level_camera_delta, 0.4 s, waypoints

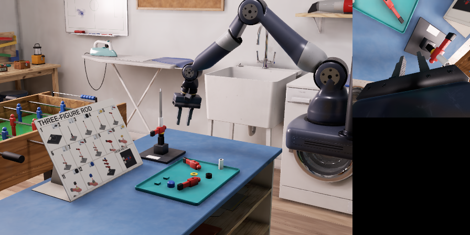R 29 506 1813, -17 98 9, -96 -14 -25, 32. Base. Camera 1407, 0 26 97, 100 0 0

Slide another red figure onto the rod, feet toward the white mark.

R508515480522443486500 B500500500
